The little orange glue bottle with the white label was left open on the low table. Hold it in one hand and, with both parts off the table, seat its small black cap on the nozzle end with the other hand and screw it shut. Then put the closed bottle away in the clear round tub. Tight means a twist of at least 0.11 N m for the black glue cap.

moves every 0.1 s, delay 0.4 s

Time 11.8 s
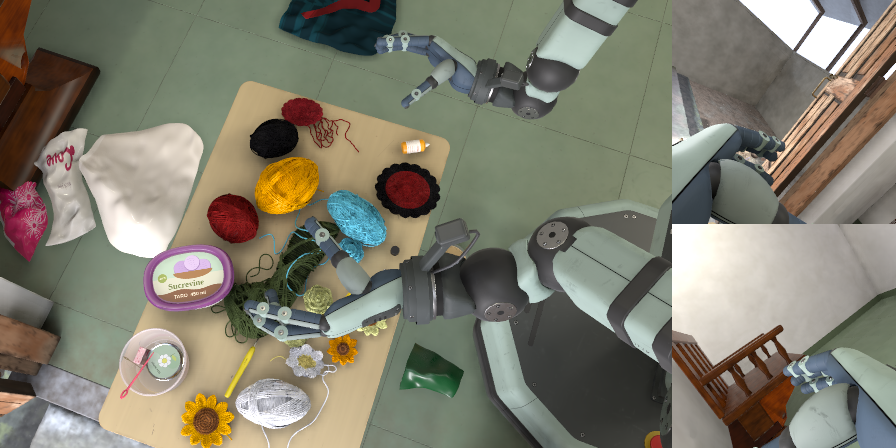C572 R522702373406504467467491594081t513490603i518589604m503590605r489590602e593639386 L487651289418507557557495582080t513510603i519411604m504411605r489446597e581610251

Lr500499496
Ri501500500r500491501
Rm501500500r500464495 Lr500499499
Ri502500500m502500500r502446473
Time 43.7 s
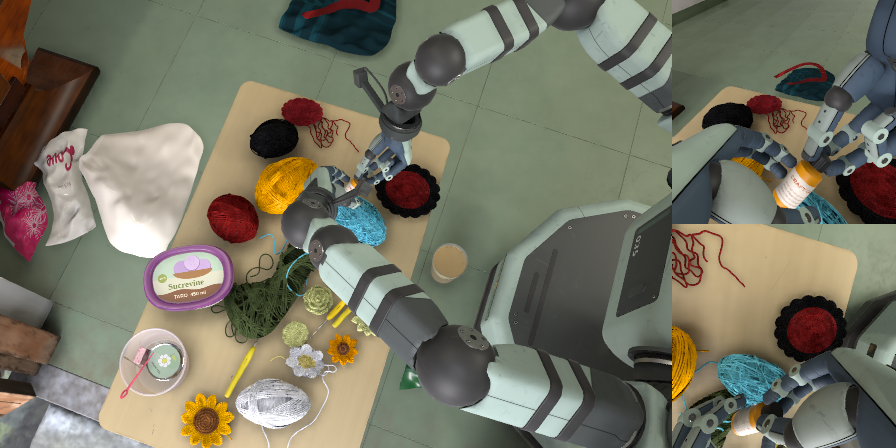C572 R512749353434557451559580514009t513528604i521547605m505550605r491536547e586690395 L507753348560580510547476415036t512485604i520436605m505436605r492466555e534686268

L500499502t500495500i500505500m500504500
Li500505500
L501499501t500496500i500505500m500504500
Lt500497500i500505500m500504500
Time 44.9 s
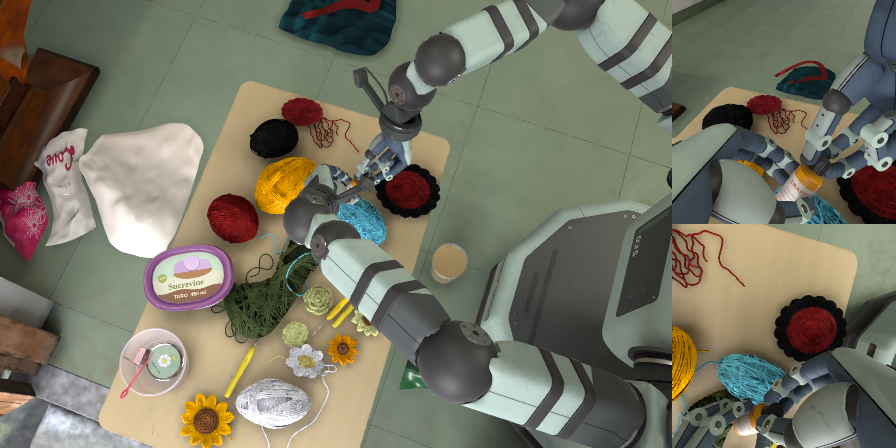C572 R512749353434557451559580514008t513528604i520547605m505550604r491536547e586690395 L507753349559580510547476415020t513478604i520446606m505444605r492466555e535686269

Lt503473489i498515495m499511495r500500497
Rt501511496i499495498m500495498 Lt503474490
R500500499495504497500t502516494i498493497m500493497 Lr500500498
R500500499489509492500e498502499 Lr500500498
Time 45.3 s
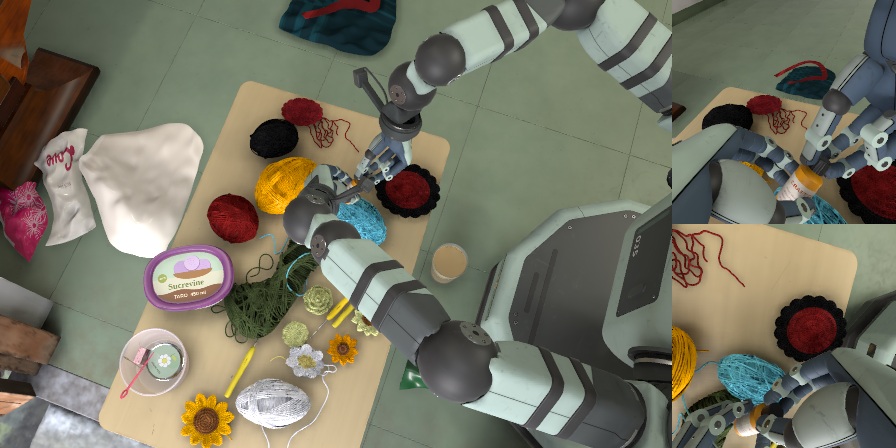C572 R512749353434557451559580514008t513528604i520547605m505550604r491536547e586690395 L507753349559580510547476415018t513477604i520447605m505447605r492466555e535686269

R501500500486513489500 Lr500500498
R501499499485513488500
R501500500485513489500 Lr500500498
R500500499487511490500
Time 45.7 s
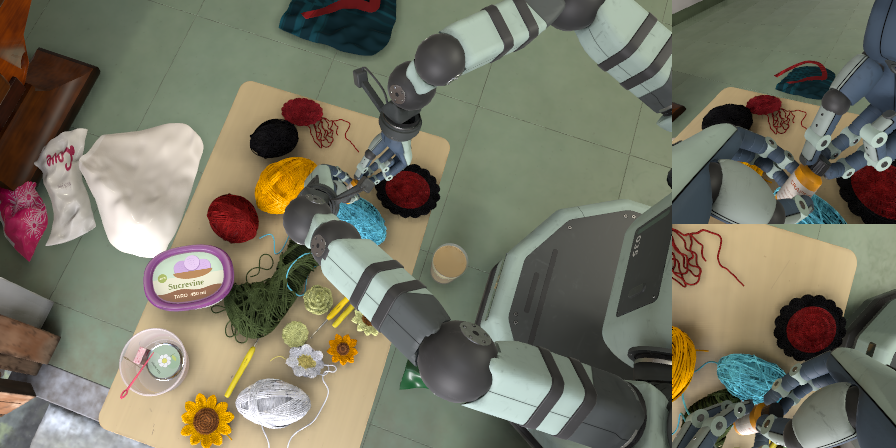C572 R512749352434557450560579511008t513528604i520547605m505550605r491536547e586690395 L507753349559580510547476415016t512476604i520447605m505447604r492466552e535686269

R500499500491508493500
Lr500499498
hold
hold
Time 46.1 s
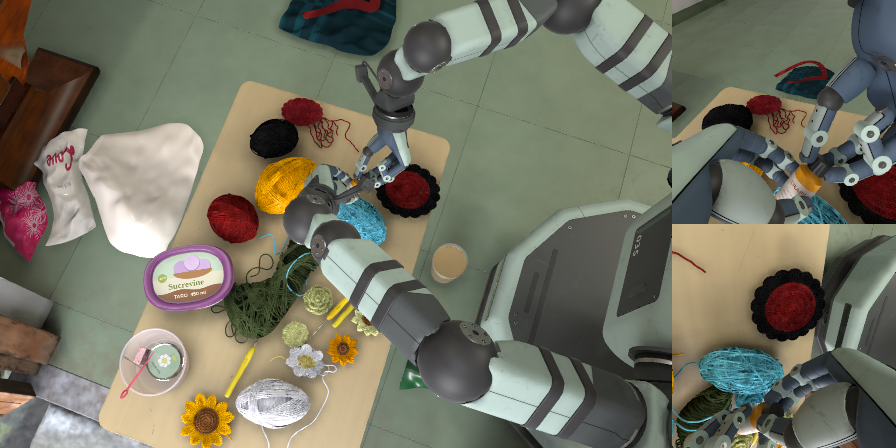C572 R512749352434557451572567483008t513528604i519547605m505550605r491536547e585693396 L507753349559580510547476415016t512476604i520447605m504447604r492466550e535686269

Rt500510497i500496499m500494498
Rt500502500i500499500m500499500 Li497515494r500499500
Rt500499500i500501500m500501500
hold
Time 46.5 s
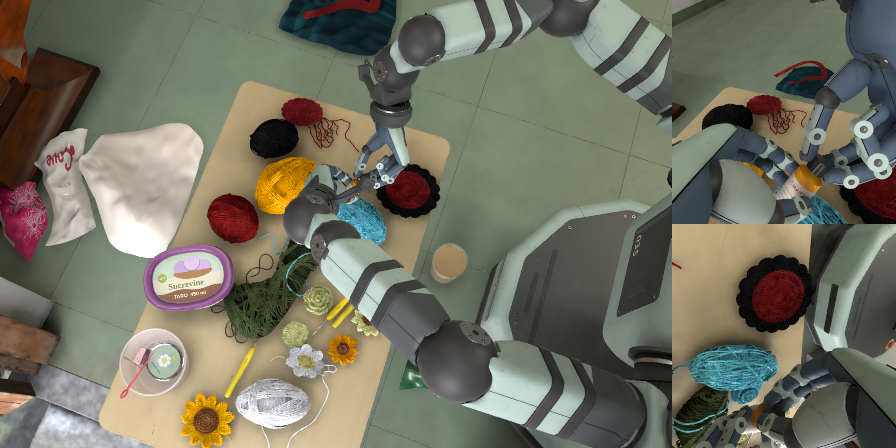C572 R512749352435557450574561472007t514529604i519546604m505551605r491536547e585695396 L507753349559580510547476415016t512476604i520448605m504447604r492465547e535686269

Rt500500499i499501499
Rt500500499i500501500m500501500
Rt500497500i500504500m500504500
Rt500494500i500508500m500507500r500499503
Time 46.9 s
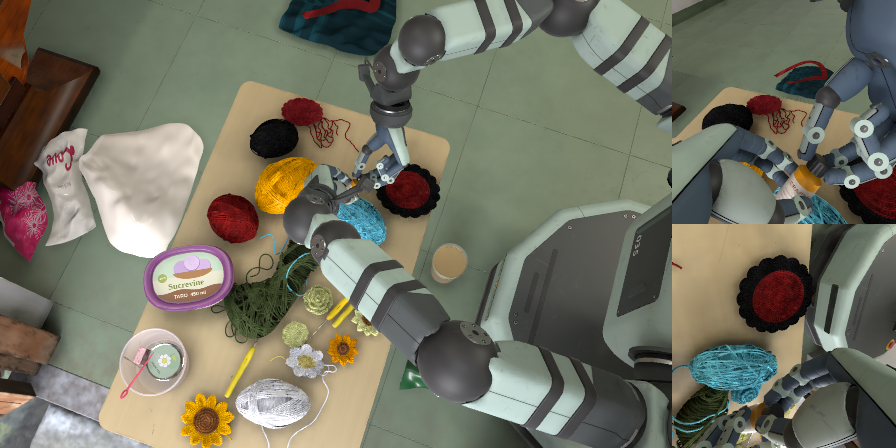C572 R512749352435557451574561473011t513527604i519548605m505552605r491536547e585695396 L507753349559580510547476415016t512476604i519447605m504447604r492465547e535686269

Ri500510501r500498505
Rt500497500i500506500m500502500r500498506
Ri501502500r500499505
Ri501500500
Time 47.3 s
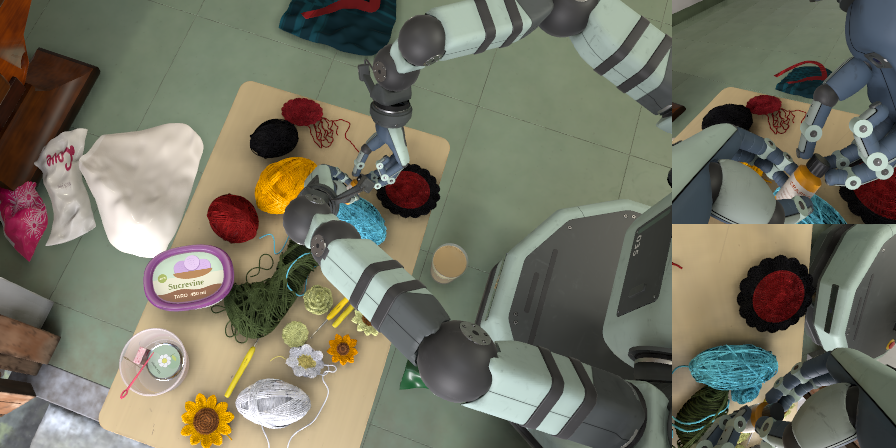C572 R512749352434557451574561472015t513525604i519550604m505554605r491536547e585695396 L507753349559580510547476415016t512476604i519447605m504447604r492464547e535686269

R501500499502498502500t500500501r500500502
R501499499510491508500
R501498499519483515500r500500501
R501498498528476521500
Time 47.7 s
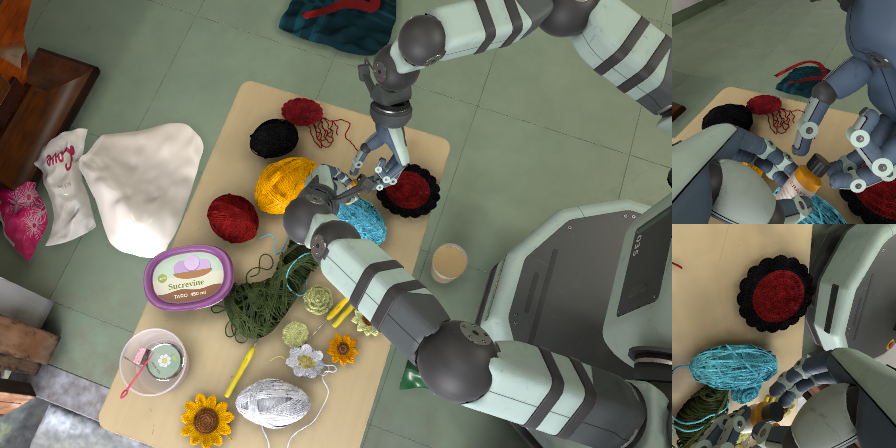C572 R512749352434557451574561473024t513521604i519558605m505558605r491534553e585695396 L507753349559580510547476415016t512476604i519447605m504447604r492464547e535686269

R501499498532473524500
R501498499530474523500
R501498499523480518500
R501499499512489510500
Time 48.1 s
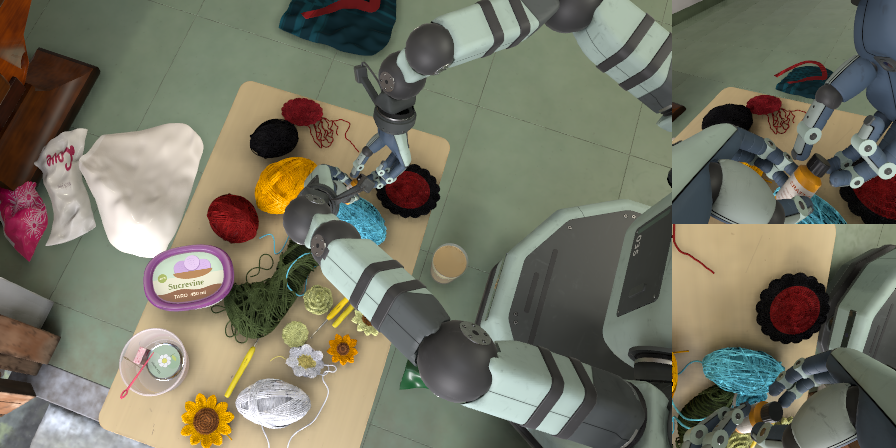C572 R512749352434557450566575498025t513521605i520558605m505558605r491534555e585692395 L507753349559580510547476415016t512476604i519447605m504447604r492464547e535686269

hold
hold
R501499500
Rt500503499i500499500m500498500
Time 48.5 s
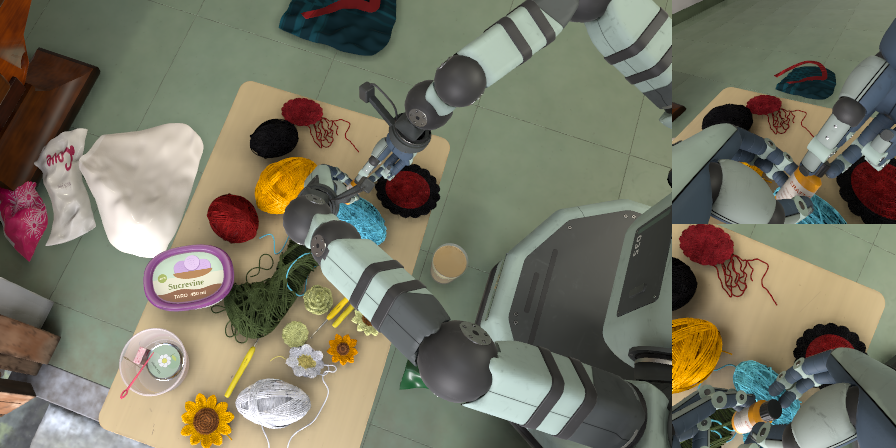C572 R512748352434557450535581547024t513521605i520558605m505558605r491534555e587684394 L507753349559580510547476415016t512476604i519447605m504447604r492464547e535686269

Rt500506499i500496500m500496500
R501499500t500505500m500496500
Ri500496500m500496500 Li499516494m500510496r500499499
Rt500503500i500496500m500496500
Rt499504500i500496500m500496500
R500499500501500500500t499505500i500496500m500496500
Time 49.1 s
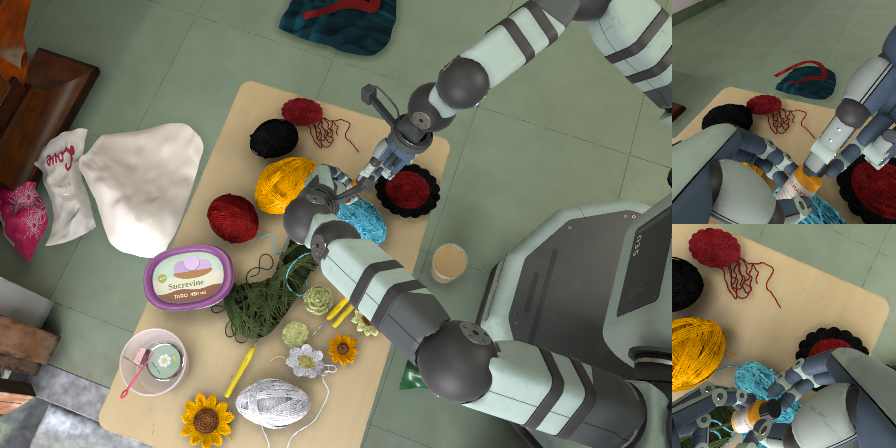C572 R513748352434557450534581547019t513524604i520556605m505555605r491534555e588683394 L507753349559580510547476415016t512476604i519447605m504447604r492464547e535686269

Rt500499500i500495500m501500500
Rt501506498i499498499m500498499
Rt502515495i498495498m500494497r500500498
Rt502521492i498494497m499492496
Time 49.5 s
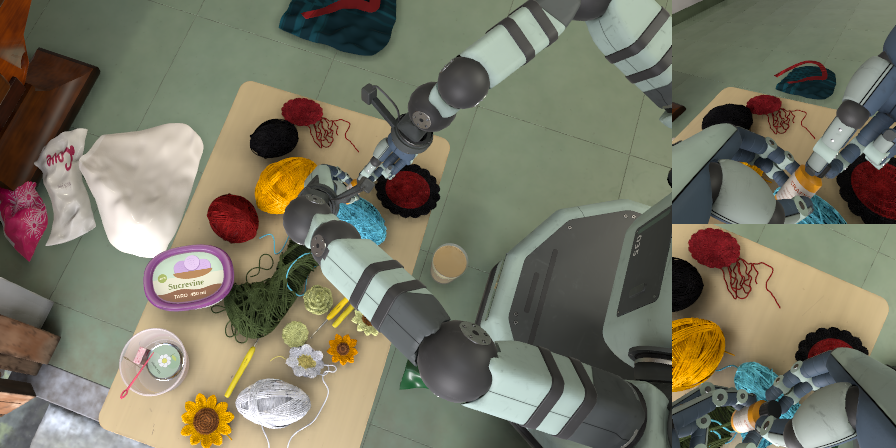C572 R513748352434557450534581547012t513527605i520551605m505551605r491534555e588683395 L507753349559580510547476415016t512476604i520448605m504447604r492463546e535686269

Rt502516495m500493497r500500497
Rm500492497
Ri499492498r500500498
Rt501516494i499492497r500500498
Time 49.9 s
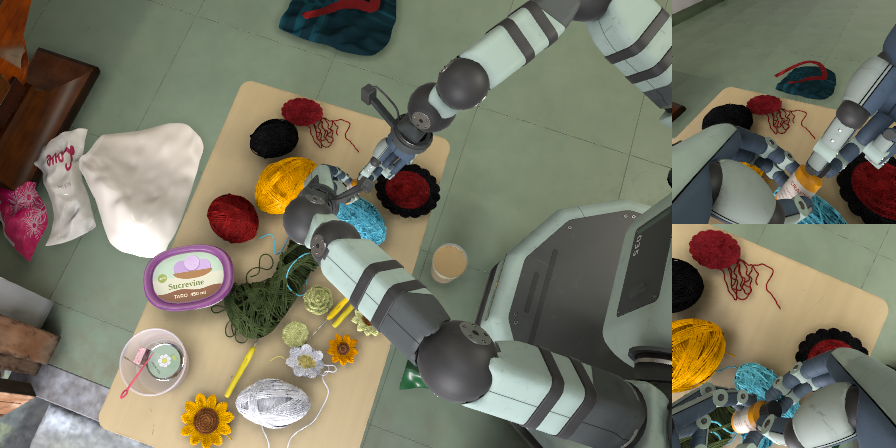C572 R512748352434557451534581548010t513529604i520550605m505550605r491534554e588683394 L507753349559580510547476415016t512476604i520448605m504447604r492463546e535686269

Rr500500498
Ri498492497m499492496r500500498
Rt502517493i498492497r500501498
Rr500501498
Rt502518493i498491497m500491496r500501498
hold
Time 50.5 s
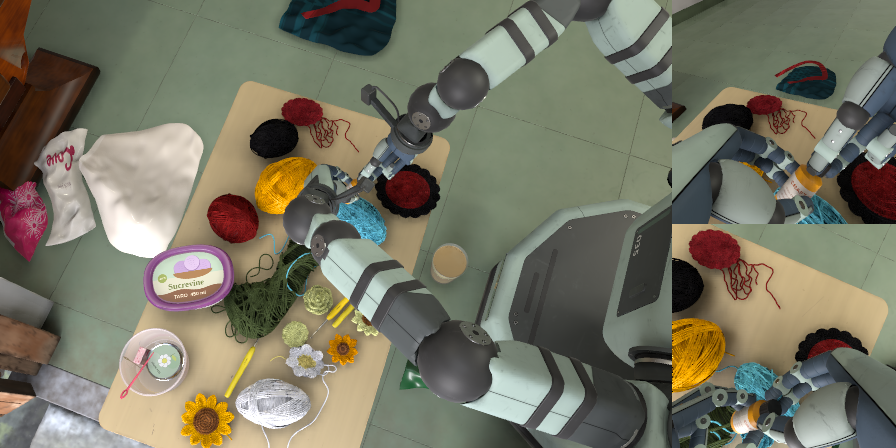C572 R513748352435557451534581548009t513529604i520550605m505550605r491534551e588683394 L507753349559580510547476415016t512476604i520448605m504447604r492463546e535686269

R501500500498501499500t503522491i498489496m500489495r500501499
R501500500494505496500t503524489i498487495m500488494r500501499
R500499500491508493500t503525489m500487494
R500499500490509492500t503525488i498487495
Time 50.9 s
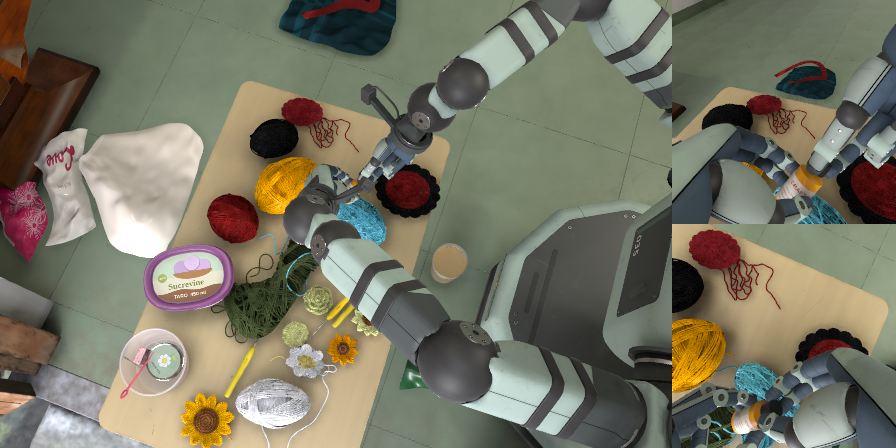C572 R512748352434557451534581548008t513530604i520550605m504550605r491535548e588683394 L507753349559580510547476415016t512476604i520448605m504447604r492463546e535686269

R500499500489509492500t504526488m499486493
R500499500489510492500t505527487
R500499500489510492500t506527487i497487495m498485492
R501499500490509493500t508527487m498484492
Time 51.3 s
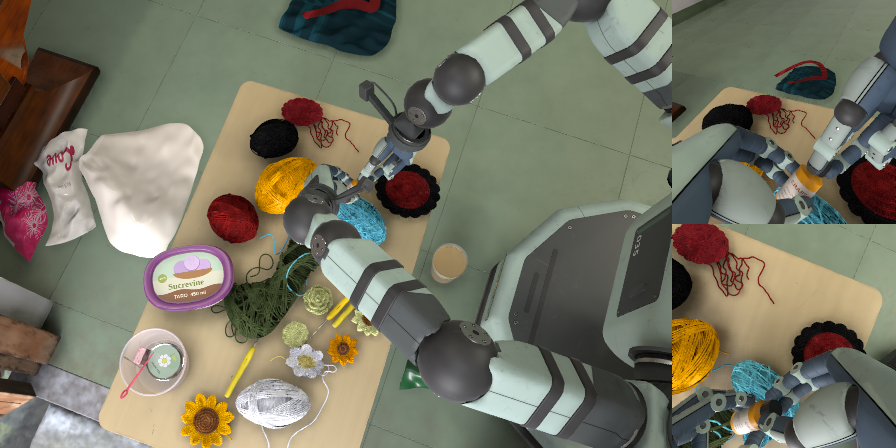C572 R513749352435557451542582540008t512530604i520550605m506550605r491536547e587684394 L507753349559580510547476415016t512476604i520448605m504447604r492463546e535686269

R501500500491508493500t509528486m498484491
R500499500491508493500m497483491
R500499500491507494500
R500499500493505496500
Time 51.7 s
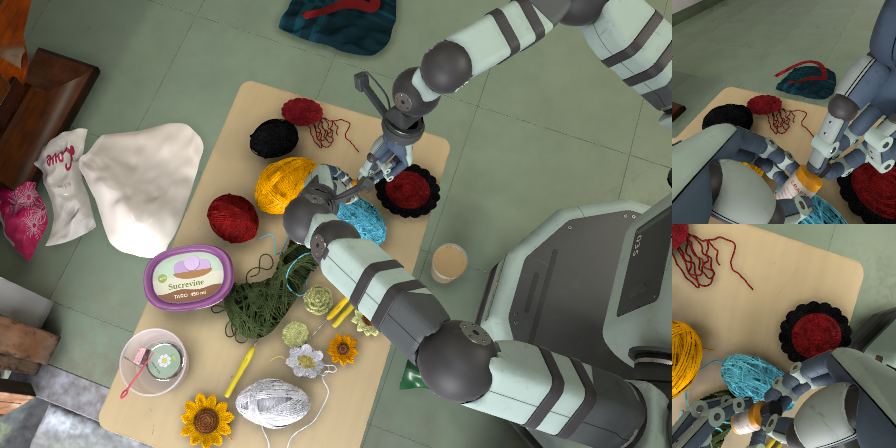C572 R512748352435557451554581522008t510530604i520549605m507551605r491536547e586687394 L507753349559580510547476415016t512476604i520448605m504447604r492463546e535686269

R501499499496504497500t512528487
R501499499497503498500 Li497517493m500509497
R500499499497503498500
R500499500497503498500t510527486i497485493m500485492
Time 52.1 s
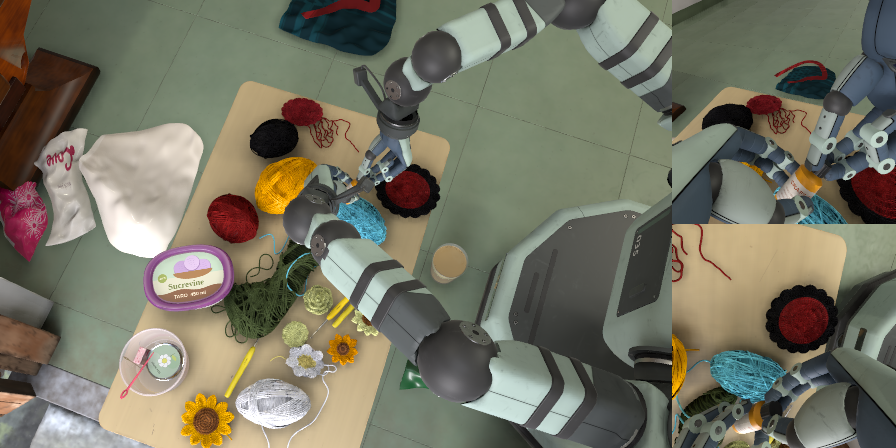C572 R512749352435557451565576502007t508530604i520549605m506551605r491536547e586689395 L507753349559580510547476415016t512476604i520448605m504447604r492463546e535686269

R500499500497503498500
R501499500501499501500i497483492m502488493 Lt505476491m500511495
Rt507523488i497479491m503496498 L500499500
Rt501517492i496475489m502502502
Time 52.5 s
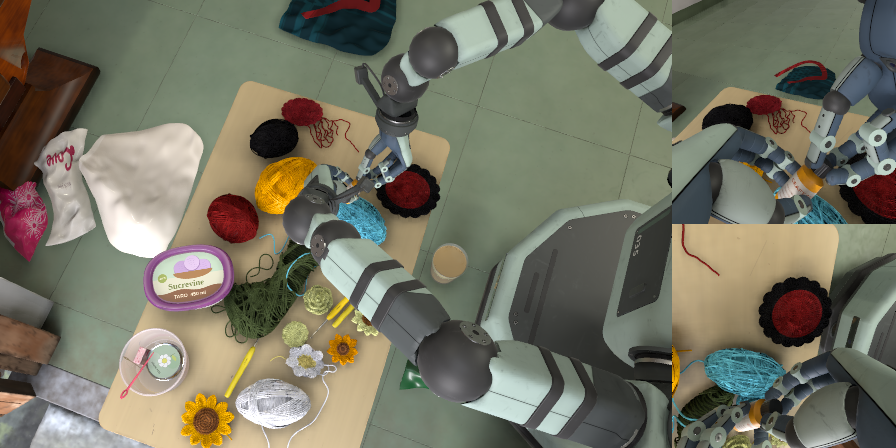C572 R513749352434557451567574496007t511531604i520550605m504550605r491536547e586690395 L507753349559580510547476415015t512475604i520448605m505447605r492463546e535686269

Rt498512493i497487495m500499500 Lt502485493i499507498m500507497
Rt499514493m500496499
Ri496488495 Lm500505498
Rt498486506i499502501m501508505r500498505 Lt500511505i500495502m500494504r500502505
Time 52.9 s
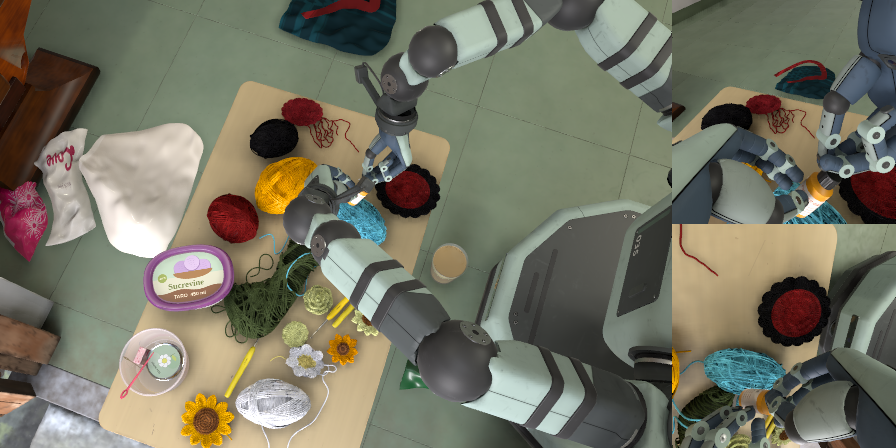C572 R512748352434557451568573495000t518545598i521548604m504537598r491536547e586690395 L507753349559580510547476415000t513463600i519458602m505453602r492463546e535686269

Rt497489505i499499501m501505505r500498509 Lt500508504i501498502m500497504r500503509
Rt497491504i499497501m501504505 Lt499505503i501500502m500499503
Ri500495501 Lt500499501i500503501m500503501
Rt498493502i499497500m500503502r500500501 Lt500503501i500499500m500498500
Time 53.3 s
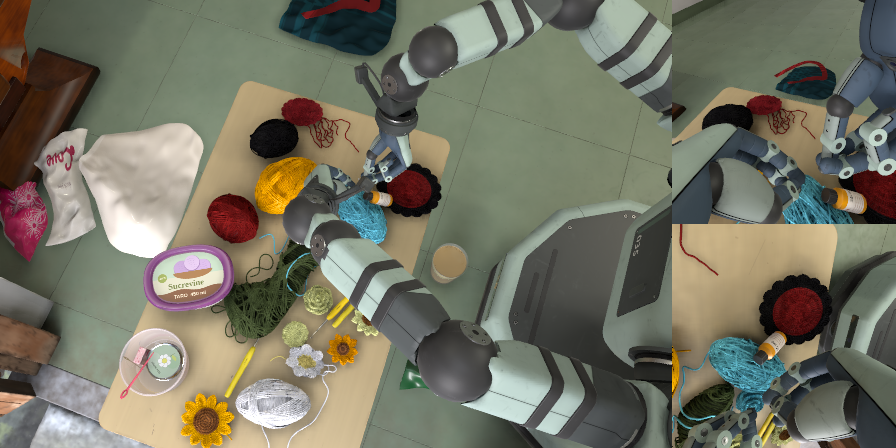C572 R512748352434557451568573495000t515546599i521546604m505537600r491536547e586690395 L507753349559580510547476415000t513460600i520457603m505456601r492463546e535686269

R504497503499498502500t498498500i499497499m500501501r500500499 Lt500507501i499492500m500493500
R507494505498496505500i499497499r500500497 Lt500510500i500488500m500490500
R506494505i499497499 Lt500511500i500488500m500489500
Rr500500498 Lt500512500i500488500m500489500e497508497
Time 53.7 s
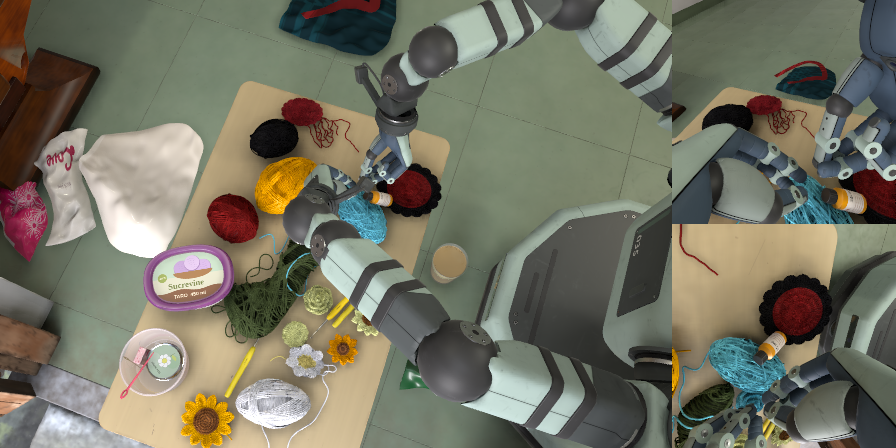C572 R513748352434557451568573495000t514539602i521547606m505539604r491534555e586690395 L507753349559580510547476415000t512467604i521455606m505454605r492466555e535686269

Rr500501498 Li500491500m500491500e495513497
R501500499 Lt500506500e495515498
L501499499e497512501
Le498511502
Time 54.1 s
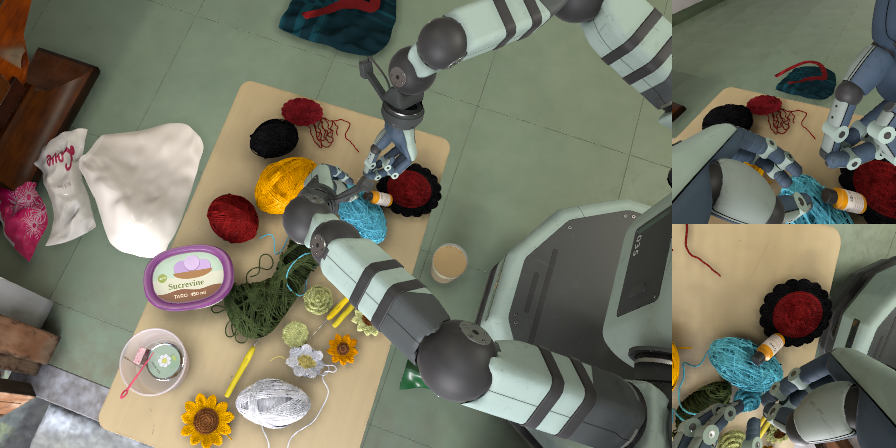C572 R514747354434553447565576496000t514539602i521545606m505539604r491534553e589690399 L507753349559580510547476415017t512475604i520446606m505445605r492466555e535686269

Rm500502501 Le498514504
L501499499499500500500e498514506
R504497504499498503500t499499500 L503500500498502502500e499509507
R509493510497493509500i499497499 L506501502498504507500
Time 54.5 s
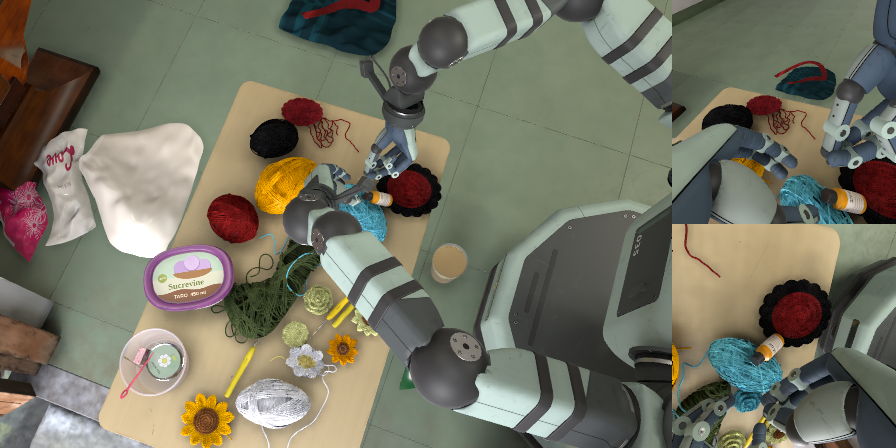C572 R514747353434553447565576496000t514538602i520545606m505539604r491535551e589690399 L507753349559580510547476415035t512484604i520437606m505437605r492466555e533690267

R510491517495490513500 L510501504497506512500
R507494521494488515500 L514501506495508516500
R502498523494487516500m500502501 L517503508493509520500
R499501524494487516500 L519504509493511524500
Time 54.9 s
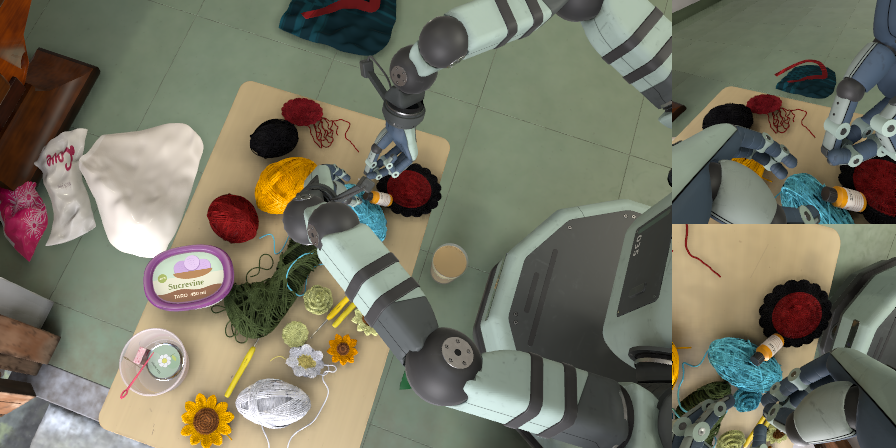C572 R515746354434552446564577496000t514538602i520545606m505539604r491535551e590690400 L507753349558581509547476415035t512485604i520437606m505436605r492466555e532695269

R496502524494487517500t499499500 L521505508493512525500
R494503524493487517500 L521505508492512525500
R493504525493487516500 L521506508492512525500
R493505524494487516500 L521506508492512526500
